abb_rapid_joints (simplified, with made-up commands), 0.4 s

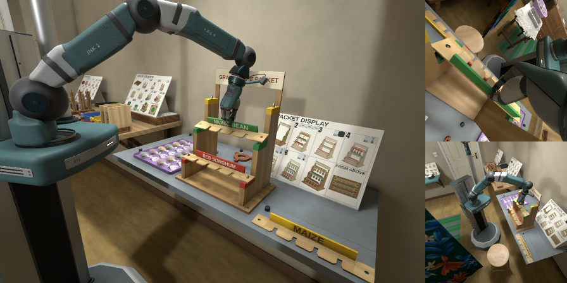R joints -35 43 68 88 153, 517 325 260, 4 36 -93, -50 -80 -33, 0, tips 16 39 124, 17 55 125, 7 45 63. Torso joints 599. Base. Camera 559 -451 446, -13 94 -33, 99 15 4
MoveAbsJ [-35.2,42.9,68.0,88.4,153.2], v10, fine, tool0;
g_MoveTo 0.0;
Set_thumb [15.6,38.9,124.5];
Set_index [16.7,54.9,125.3];
Set_middle [6.6,45.1,62.9];
Set_torso [599.0];
Set_base [0.0,0.0,0.0];

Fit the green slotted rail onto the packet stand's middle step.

MoveAbsJ [-35.1,42.8,68.6,87.8,153.0], v10, fine, tool0;
Set_thumb [17.1,49.0,121.3];
Set_index [17.7,45.6,122.4];
Set_middle [6.5,45.1,62.8];
